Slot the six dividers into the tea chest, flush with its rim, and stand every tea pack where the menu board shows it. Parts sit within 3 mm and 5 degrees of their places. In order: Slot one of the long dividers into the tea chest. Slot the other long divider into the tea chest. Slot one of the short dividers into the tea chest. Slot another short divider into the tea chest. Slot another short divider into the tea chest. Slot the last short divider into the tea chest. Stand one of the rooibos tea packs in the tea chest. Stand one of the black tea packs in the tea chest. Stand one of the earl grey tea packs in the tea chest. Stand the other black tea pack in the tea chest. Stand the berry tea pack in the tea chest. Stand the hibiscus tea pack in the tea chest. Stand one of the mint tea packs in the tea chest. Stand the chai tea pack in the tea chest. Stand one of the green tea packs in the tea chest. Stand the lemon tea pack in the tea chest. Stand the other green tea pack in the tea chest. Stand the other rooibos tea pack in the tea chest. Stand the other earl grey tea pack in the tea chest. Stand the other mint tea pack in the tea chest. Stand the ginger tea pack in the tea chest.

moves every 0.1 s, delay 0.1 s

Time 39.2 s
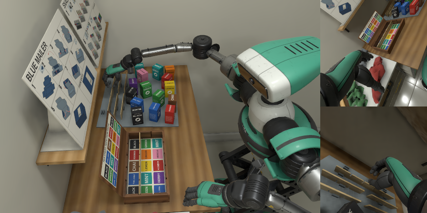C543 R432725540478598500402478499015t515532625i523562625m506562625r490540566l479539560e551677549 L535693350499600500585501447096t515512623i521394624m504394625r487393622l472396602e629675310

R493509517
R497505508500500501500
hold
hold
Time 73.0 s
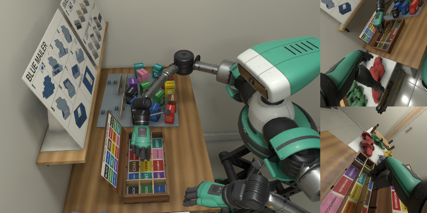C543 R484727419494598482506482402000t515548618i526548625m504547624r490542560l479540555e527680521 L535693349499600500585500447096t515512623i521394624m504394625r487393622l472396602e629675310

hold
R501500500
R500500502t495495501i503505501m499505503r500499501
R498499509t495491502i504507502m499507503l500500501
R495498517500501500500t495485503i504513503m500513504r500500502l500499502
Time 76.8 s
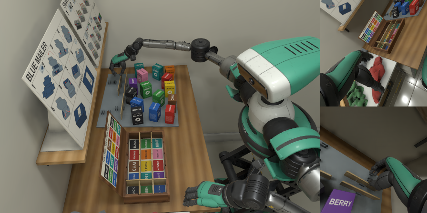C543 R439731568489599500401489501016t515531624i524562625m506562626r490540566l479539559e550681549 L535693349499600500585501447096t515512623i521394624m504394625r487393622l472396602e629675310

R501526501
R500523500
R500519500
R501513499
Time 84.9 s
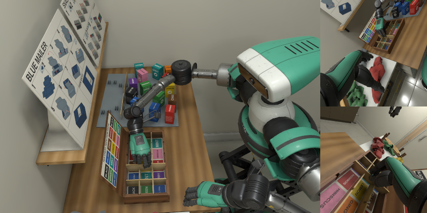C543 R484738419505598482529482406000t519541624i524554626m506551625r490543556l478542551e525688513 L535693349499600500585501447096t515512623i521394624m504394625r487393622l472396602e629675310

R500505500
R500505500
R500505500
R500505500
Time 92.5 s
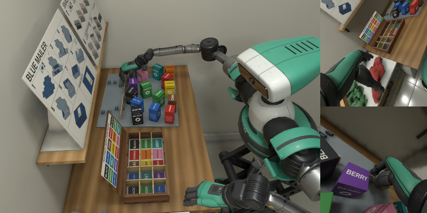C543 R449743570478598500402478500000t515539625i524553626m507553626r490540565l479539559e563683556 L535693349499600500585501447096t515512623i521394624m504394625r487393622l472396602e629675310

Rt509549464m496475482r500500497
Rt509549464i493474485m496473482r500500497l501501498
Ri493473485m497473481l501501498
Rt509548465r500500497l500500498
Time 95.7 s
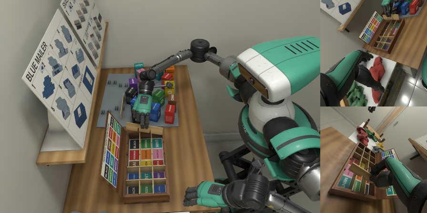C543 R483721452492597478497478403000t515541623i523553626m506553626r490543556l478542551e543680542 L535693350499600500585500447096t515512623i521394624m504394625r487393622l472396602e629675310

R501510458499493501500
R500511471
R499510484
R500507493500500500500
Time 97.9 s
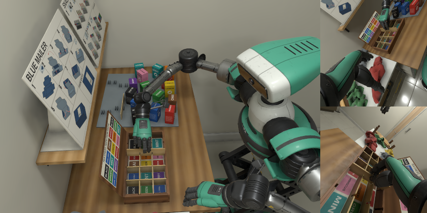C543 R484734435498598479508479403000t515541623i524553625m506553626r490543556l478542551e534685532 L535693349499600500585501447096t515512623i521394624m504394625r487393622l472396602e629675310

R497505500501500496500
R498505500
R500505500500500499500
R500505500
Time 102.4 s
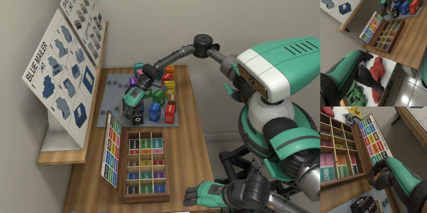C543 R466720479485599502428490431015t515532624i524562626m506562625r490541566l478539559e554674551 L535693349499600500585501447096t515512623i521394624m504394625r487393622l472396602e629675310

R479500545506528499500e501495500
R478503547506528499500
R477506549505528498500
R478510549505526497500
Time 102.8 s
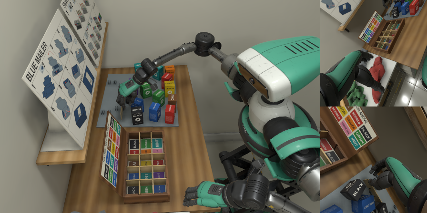C543 R457720499489598515406495466015t515532624i524562626m506562625r490541566l478539559e553673551 L535693349499600500585501447096t515512623i521394624m504394625r487393622l472396602e629675310

R480511544504522497500
R483512538504518498500
R488513526503512499500
R493512516502507499500
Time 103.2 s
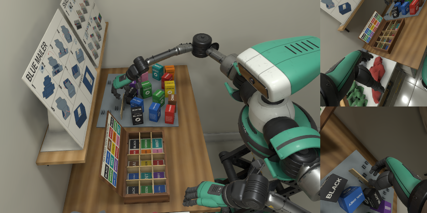C543 R449725517498598522400499495015t515532624i524562626m506562625r490541566l478539559e550674548 L535693349499600500585501447096t515512623i521394624m504394625r487393622l472396602e629675310

R497507507
R499503502
R500500499500500500500
hold
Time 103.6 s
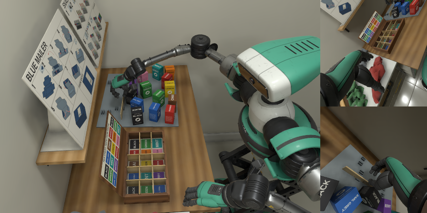C543 R448728520500597523400500499015t515532624i524562626m506562625r490541566l478539559e549674548 L535693349499600500585501447096t515512623i521394624m504394625r487393622l472396602e629675310

R500501500
R500508499e498499499
R501517499e498501499
R501523499e498504499
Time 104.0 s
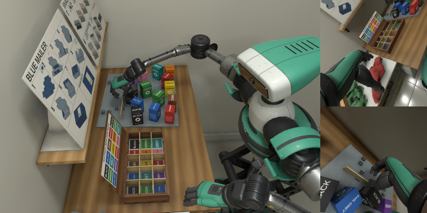C543 R448730520500597523400500499015t515532624i524562626m506562625r490541566l478539559e549674548 L535693350500600500585500447096t515512623i521394624m504394625r487393622l472396602e629675310

R500525500
R500524500
R500520500
R500514500
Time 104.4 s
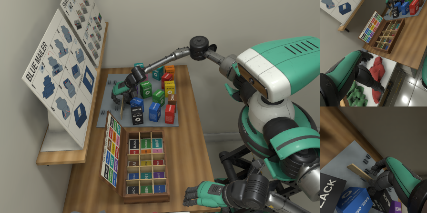C543 R448740520500597523400500499015t515532624i524562626m506562625r490541566l478539559e548677547 L535693350499600500585501447096t515512623i521394624m504394625r487393622l472396602e629675310

R500508500
hold
R501500500500501500500
Rt500503500i500497500m500498500
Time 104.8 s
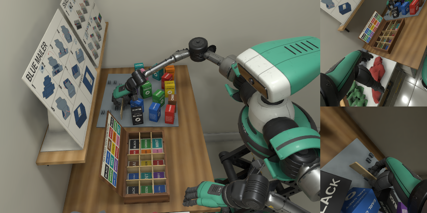C543 R448744520500597523400500499015t515532624i524562626m506562625r490541566l478539559e547677547 L535693349499600500585501447096t515512623i521394624m504394625r487393622l472396602e629675310

Rt500506500i500495500m500496500
Ri500494500m500496500
Rt500505500i500494500m500496500
Rt500505500i500494500m500496500
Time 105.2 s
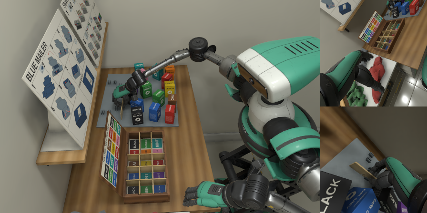C543 R448744520500597523400500500005t515537624i524557626m506558625r490541566l478539559e547677547 L535693349499600500585501447096t515512623i521394624m504394625r487393622l472396602e629675310

Rt500505500i500494500m500496500
Rt500500499i500499499m500495500
Rt501511496i498493497m500496498
Rt504533484i495483492m499488492r500500498l501500498
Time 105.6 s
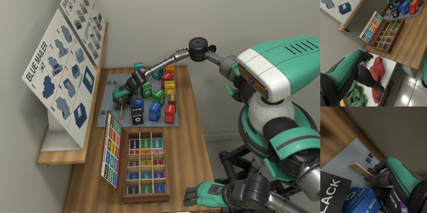C543 R448743520500597523400500500001t515537625i524553626m506554626r490541566l478539559e547677547 L535693349499600500585501447096t515512623i521394624m504394625r487393622l472396602e629675310

Rt508549468i493475487m498480486r500500497
Rt510551462i492472484m498476484l501500497
Rt510550463i493471483r500500497
Rm498476484r500500497l500500498
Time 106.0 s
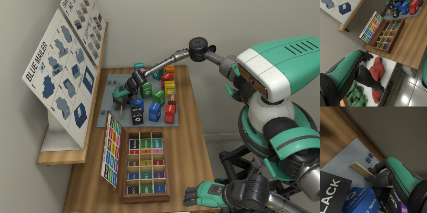C543 R448744520500597523400500500000t515541624i524553626m506554624r490540563l479539557e547677547 L535693349499600500585501447096t515512623i521394624m504394625r487393622l472396602e629675310

Rr500500497l500500498
Rr500500497l500500498
hold
Rr500501497l500501498
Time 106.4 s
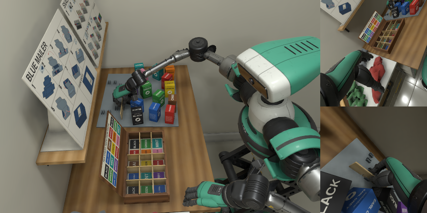C543 R448744520500597523400500500000t515541624i524553626m506554624r491540558l479540553e547677547 L535693349499600500585501447096t515512623i521394624m504394625r487393622l472396602e629675310

hold
hold
R501499501r499501499l500501498
hold
hold
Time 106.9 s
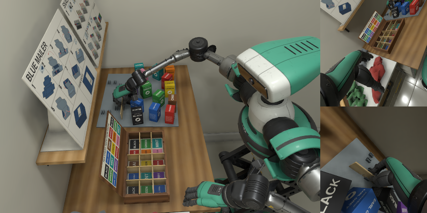C543 R448743520500597523400500500000t515541624i524553626m506554624r490542556l478541551e548677547 L535693349500600500585500447096t515512623i521394624m504394625r487393622l472396602e629675310

Rr500502499
R500495500
R500487500
R501476499500497500500
R502465497501492500500
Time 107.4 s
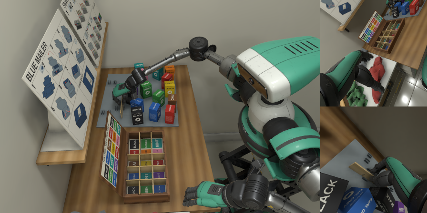C543 R448738520500597523400500499000t514541624i524553626m506554624r490543556l478541551e548676547 L535693349500600500585500447096t515512623i521394624m504394625r487393622l472396602e629675310

R503457492501487501500
R505456486501483501500e508489505
R507460479500480501500e507489504
R509466471500478501500
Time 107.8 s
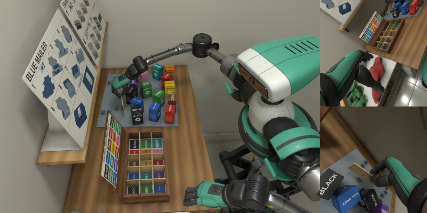C543 R450720514493597523403499475000t514541624i524553626m506554625r490543556l478541551e552672550 L535693349499600500585501447096t515512623i521394624m504394625r487393622l472396602e629675310

R513475463501476501500
R517481458501474502500
R522487456500472502500
R527492457499471501500
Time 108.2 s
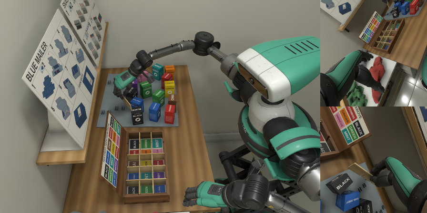C543 R457712497482596520420497441000t514541624i524553626m506554625r490543556l478541551e553671550 L535693349500600500585500447096t515512623i521394624m504394625r487393622l472396602e629675310

R531496459499471501500
R534500462499471502500
R534503461499471502500e504500503
R533506459499471501500
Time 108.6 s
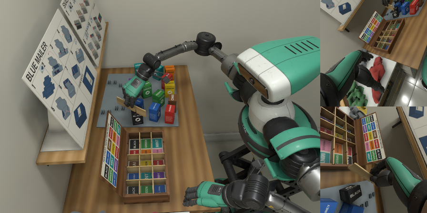C543 R470711479473596509452495412000t514541624i524553626m506554625r490543556l478541551e555672552 L535693350500600500585500447096t515512623i521394624m504394625r487393622l472396602e629675310

R530510456499471501500
R525517455499472501500
R519523457498476500500
R513527462498480500500
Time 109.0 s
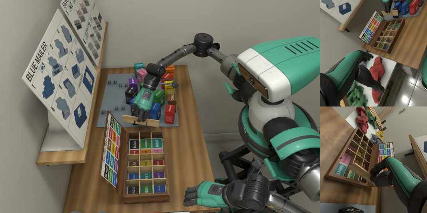C543 R481718460471596497490494401000t514541624i524553626m506554625r490543556l478541551e550674548 L535693349499600500585501447096t515512623i521394624m504394625r487393622l472396602e629675310

R508526472499485500500e484506488
R504522483499490500500e489504491
R502514492499494500500
Rt511549464m498475482
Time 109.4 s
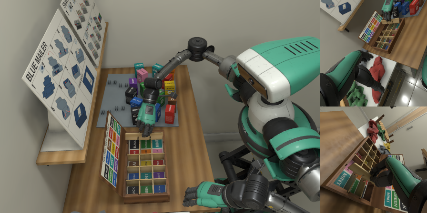C543 R483727451472595491507493401000t514541624i524553626m506554625r490543556l478541551e545676544 L535693349499600500585501447096t515512623i521394624m504394625r487393622l472396602e629675310

hold
R500500500
hold
hold
R501499500500501500500
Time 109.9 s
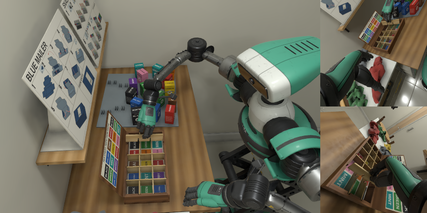C543 R483727451472595490508492401000t514541624i524553626m506554625r490543556l478541551e544676544 L535693349499600500585501447096t515512623i521394624m504394625r487393622l472396602e629675310

R502498499502504500500
R502498498504506499500
R502499498503504499500
R501501499
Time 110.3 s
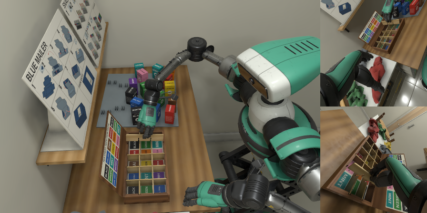C543 R484727451472596495502496400000t514541624i524553626m506554625r490543556l478541551e544675544 L535693349499600500585501447096t515512623i521394624m504394625r487393622l472396602e629675310

R501502500
R500503500
R500504500
R500505500
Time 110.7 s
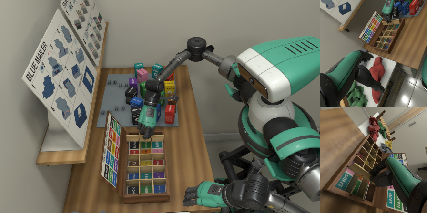C543 R484728450472596496501496400000t514541624i524553626m506554625r490543556l478541551e544675544 L535693350499600500585501447096t515512623i521394624m504394625r487393622l472396602e629675310

R502505500
R503505501
R502505501
R501505500
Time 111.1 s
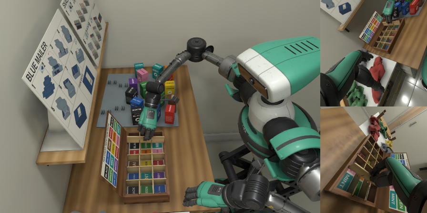C543 R484730451472596496501496400000t514541624i524553626m506554624r490543556l478541551e544676544 L535693349499600500585501447096t515512623i521394624m504394625r487393622l472396602e629675310

R501505500
R500505500
R500506500500500498500
R498505500500500496500
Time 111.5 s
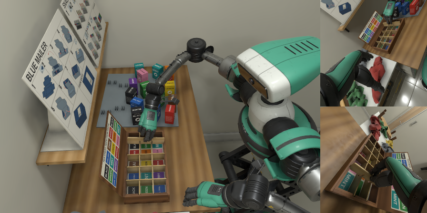C543 R484733450472596496501496400000t514541624i524553626m506554624r490543556l478541551e544677543 L535693349499600500585501447096t515512623i521394624m504394625r487393622l472396602e629675310

R498505500501500495500
R498505500501500496500
R499505500500500498500
R499505501
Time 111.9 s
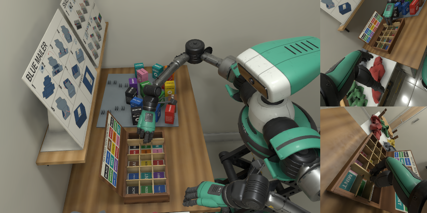C543 R484735450478598496501497400000t514541624i524553626m506554624r490543556l478541551e542678542 L535693349499600500585501447096t515512623i521394624m504394625r487393622l472396602e629675310

R500506501
R500506500
R500506500
R500505500
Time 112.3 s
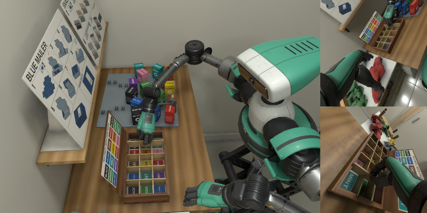C543 R484738450479598496501496400000t514541624i524553626m506554624r490543556l478541551e542679542 L535693349499600500585501447096t515512623i521394624m504394625r487393622l472396602e629675310

R500506500
R500506500
R500506500
R500506500
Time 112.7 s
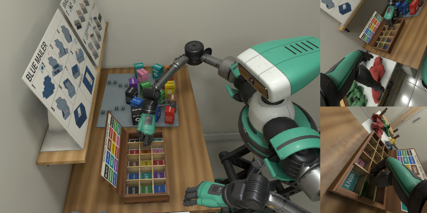C543 R484740451479598496501496400000t514541624i524553626m506554624r490543556l478541551e542680542 L535693350499600500585501447096t515512623i521394624m504394625r487393622l472396602e629675310

R500505500e499498499
hold
hold
Rt510545471i493474485m498477485
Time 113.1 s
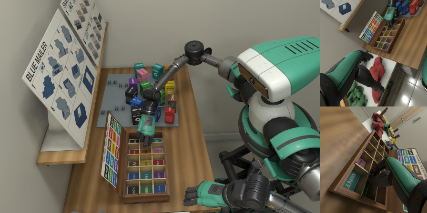C543 R484741451478598496501496400000t514541624i524552626m506554624r490543556l478541551e542679541 L535693350499600500585501447096t515512623i521394624m504394625r487393622l472396602e629675310

R500501500t504523490i497487495m499489494
Rt500499500i500501500m499500500
Rm500501500
Rt500499500i499502500m501502500
Rt500499500i500502500m501502500
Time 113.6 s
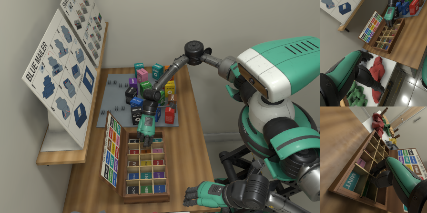C543 R484741450479598496501496400002t514538624i524555626m506556625r490543556l478541551e541679541 L535693349499600500585501447096t515512623i521394624m504394625r487393622l472396602e629675310

Rt500497499i500504500m500503500
Rt501490499i500509499m500509500r500498504l500500503
Rt501491500r500499503l500499503
Rt501495501m500505501r500498506l501498506
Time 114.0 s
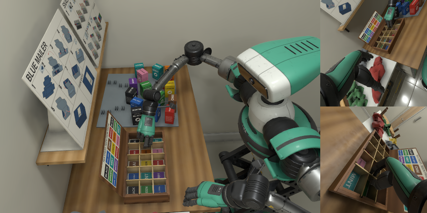C543 R484741451479598496501496400017t514531624i524562625m506564625r490542559l478541553e541679541 L535693349499600500585501447096t515512623i521394624m504394625r487393622l472396602e629675310

Rm500500501r500499504l500499503
Rm500499500r500500504
Rr500500502l500500502
Rr500500502
Rr500500502
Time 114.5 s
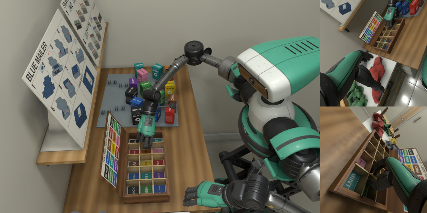C543 R484741451479598496501496400019t515530625i524564625m506564625r490541564l478540558e541679541 L535693349499600500585501447096t515512623i521394624m504394625r487393622l472396602e629675310

Rr500500502l501500502
R500498500r500499501
R501491500r500499501
R501482502501501499500
R504475508502502498500
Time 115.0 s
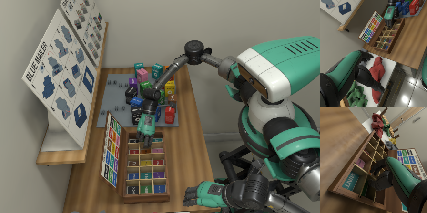C543 R484738451479598497501497400019t515530625i524564625m506564625r490540566l479539559e542678542 L535693349500600500585500447096t515512623i521394624m504394625r487393622l472396602e629675310

R509471516502502497500t500497500i500503500m500503500
R515471528504504496500t500492500i500508500m500509500
R520474540505505494500t500487500i500513500m500514500
R524482548506506493500t500483500i500516500m500516500
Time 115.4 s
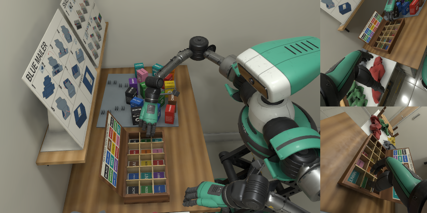C543 R490726462485599503495502400035t515522625i524572625m506572625r490540566l479540559e550675549 L535693349500600500585501447096t515512623i521394624m504394625r487393622l472396602e629675310

R527489552507507492500t500484500i500515500m500515500
R529493553507508491500
R530495552506507491500
R529500547505506492500
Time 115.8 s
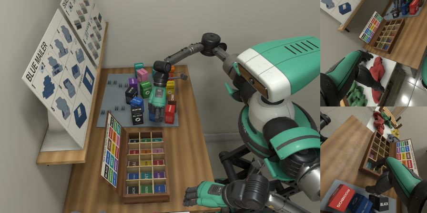C543 R502722485497599512485511402065t515507625i524587625m506587625r490540566l479540559e567677558 L535693349500600500585501447096t515512623i521394624m504394625r487393622l472396602e629675310

R527506540504504494500
R520510528503502496500
R513511517502501498500
R506507508
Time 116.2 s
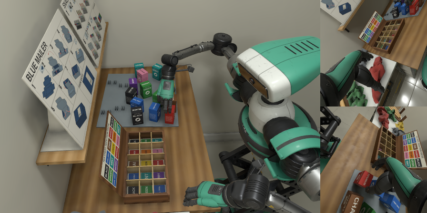C543 R511725498503599516482516403066t515506625i524587625m506587625r490540566l479540559e579679562 L535693350499600500585501447096t515512623i521394624m504394625r487393622l472396602e629675310

hold
hold
hold
R500506500500500499500
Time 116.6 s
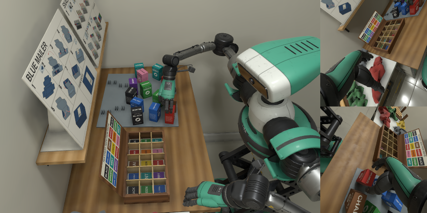C543 R512726498503599516482517403066t515506625i524587625m506587625r490540566l479540559e580679562 L535693349499600500585501447096t515512623i521394624m504394625r487393622l472396602e629675310

R500511500
R499515500
R500516500t500502500i500497500m500497500
R500513500t500501500i500498500m500499500
